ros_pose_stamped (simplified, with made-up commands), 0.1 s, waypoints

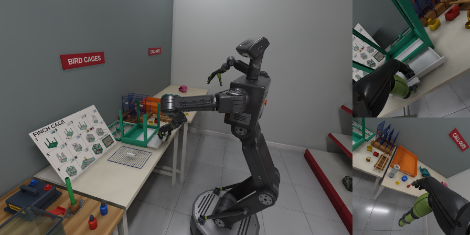R 372 -413 352, -1 0 -100, 100 -1 -1, 96, tips 15 -12 123, 21 106 124, 4 106 125, -13 107 122, -28 104 102. L 502 140 24, 9 3 -100, -96 -26 -9, 18, tips 15 -29 124, 24 -62 125, 6 -63 125, -10 -43 56, -22 -41 51. Base. Camera -136 1052 691, 47 -78 -41, -85 -53 5
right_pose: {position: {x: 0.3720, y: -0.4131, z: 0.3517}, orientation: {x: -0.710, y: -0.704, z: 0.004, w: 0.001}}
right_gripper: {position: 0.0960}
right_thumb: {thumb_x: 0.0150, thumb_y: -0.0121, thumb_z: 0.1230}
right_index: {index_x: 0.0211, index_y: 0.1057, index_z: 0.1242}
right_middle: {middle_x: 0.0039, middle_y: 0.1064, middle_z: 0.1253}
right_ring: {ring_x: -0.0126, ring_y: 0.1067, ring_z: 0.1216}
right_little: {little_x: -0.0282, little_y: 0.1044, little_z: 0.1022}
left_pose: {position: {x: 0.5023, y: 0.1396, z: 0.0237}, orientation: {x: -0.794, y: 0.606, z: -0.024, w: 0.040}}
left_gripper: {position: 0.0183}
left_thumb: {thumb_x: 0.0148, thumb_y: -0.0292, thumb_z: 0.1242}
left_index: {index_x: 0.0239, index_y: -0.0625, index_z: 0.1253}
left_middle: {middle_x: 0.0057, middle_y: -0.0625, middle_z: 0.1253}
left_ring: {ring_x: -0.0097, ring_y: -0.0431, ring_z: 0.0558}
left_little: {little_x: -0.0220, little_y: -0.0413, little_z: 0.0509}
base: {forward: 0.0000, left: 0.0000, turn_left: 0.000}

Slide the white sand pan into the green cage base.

right_pose: {position: {x: 0.3716, y: -0.4137, z: 0.3516}, orientation: {x: -0.710, y: -0.704, z: 0.004, w: 0.001}}
right_thumb: {thumb_x: 0.0149, thumb_y: -0.0120, thumb_z: 0.1231}
right_index: {index_x: 0.0211, index_y: 0.1056, index_z: 0.1243}
right_middle: {middle_x: 0.0039, middle_y: 0.1063, middle_z: 0.1253}
right_little: {little_x: -0.0282, little_y: 0.1043, little_z: 0.1022}
left_pose: {position: {x: 0.5155, y: 0.1435, z: 0.0240}, orientation: {x: -0.796, y: 0.604, z: -0.028, w: 0.044}}
left_gripper: {position: 0.0039}
left_thumb: {thumb_x: 0.0179, thumb_y: -0.0535, thumb_z: 0.1154}
left_index: {index_x: 0.0217, index_y: -0.0487, index_z: 0.1204}
left_middle: {middle_x: 0.0059, middle_y: -0.0498, middle_z: 0.1192}
left_ring: {ring_x: -0.0098, ring_y: -0.0433, ring_z: 0.0557}
left_little: {little_x: -0.0216, little_y: -0.0413, little_z: 0.0509}
base: {forward: 0.0004, left: -0.0003, turn_left: 0.000}
